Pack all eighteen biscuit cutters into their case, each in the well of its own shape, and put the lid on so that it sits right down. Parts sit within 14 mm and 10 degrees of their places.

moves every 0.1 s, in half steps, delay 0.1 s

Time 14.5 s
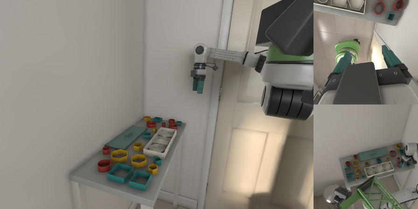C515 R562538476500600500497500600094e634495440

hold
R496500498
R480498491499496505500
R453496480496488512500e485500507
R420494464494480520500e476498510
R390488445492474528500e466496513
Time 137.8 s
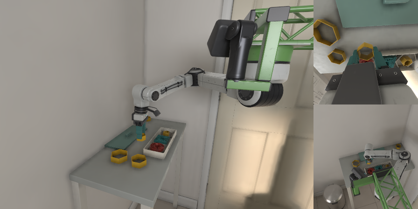C515 R484592437500600500519500598046e558517474

R580490578500476500500e600482526
R584498580500476500500e601488521
R585500579499476498500
R584502580499478498500
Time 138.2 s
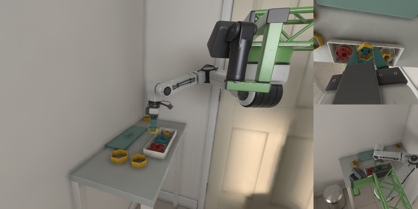C515 R501590453499600500503500600046e578512479

R577506573502478499500
R565510561502476499500
R546516545500478500500e548504499
R528520530500484500500e525504499
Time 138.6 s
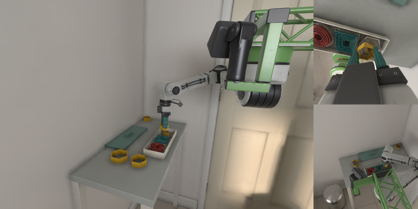C515 R517592468500600499484500599046e599512480

R515520514
R505514504500496500500
R501506502
R500502500
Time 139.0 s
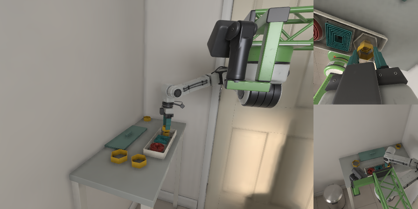C515 R519595470500600499480501598046e601513480

hold
hold
R500506500
R500516500
R502534499
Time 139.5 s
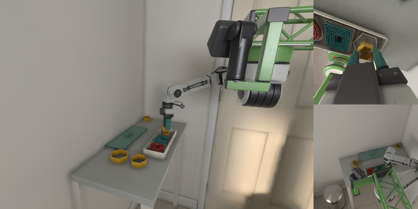C515 R519596470500600500480500598046e601514480

R502544499
R500538500
R498520501
hold
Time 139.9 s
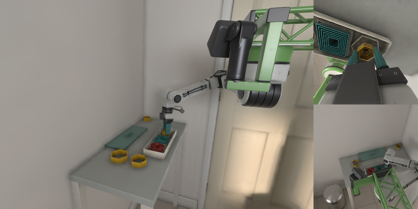C515 R519603470500600499480501598046e601519481

hold
R500500500
hold
hold
R502500499500500500522
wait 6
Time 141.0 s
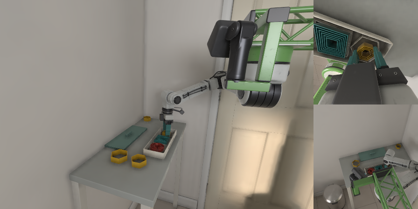C515 R519604470500600500480500598046e600520481

hold
hold
hold
hold
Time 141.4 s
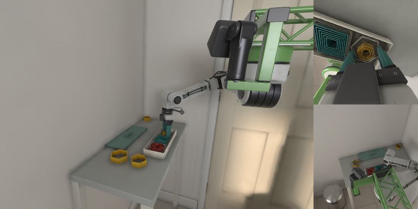C515 R519604470500600499480501598068e600520481

hold
R500486500
R500464500
R491452520501504502500e499466498
R473456552500508504500
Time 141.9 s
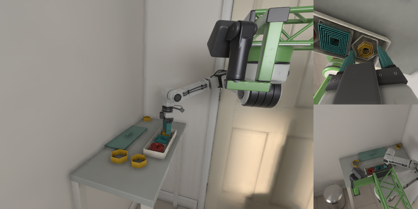C515 R518598471499600500481500598068e601516480

R460468580500514504500
R454482593500518507500
R451494597501520509500
R452500599501520509500e463512501
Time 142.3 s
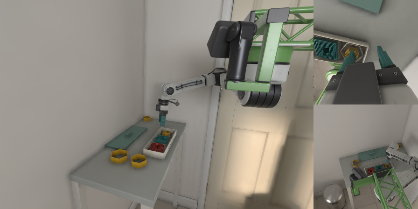C515 R510594487495600500491500600068e597516481

R452500599502520508500
R452498599502520508500
R451500600502520508500
R451500600502520508500
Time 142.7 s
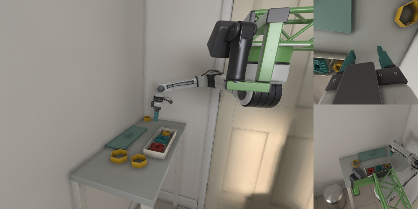C515 R500594507490600501505499600068e588519481

R452500599502520508500e426516489
R452500599503518510500
R455502592503518510500
R462508577502518508500
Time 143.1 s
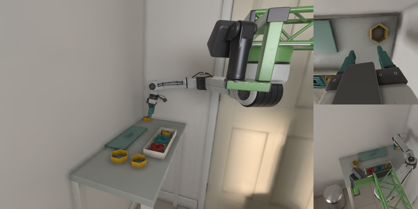C515 R490594528485599503519499598068e573523478

R469512561502518508500
R478518541503514505500
R487520524502510503500
R495516510
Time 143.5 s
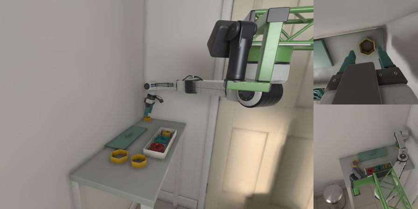C515 R485598539481598506530500595068e552530471

R499508505
hold
R500500500
hold
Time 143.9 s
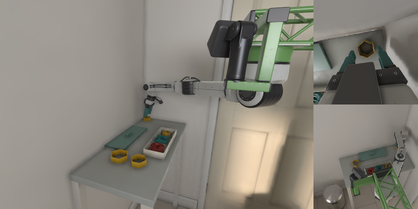C515 R484599539480598506531500595068e550530470

hold
R500518500
R500534500
R499534498
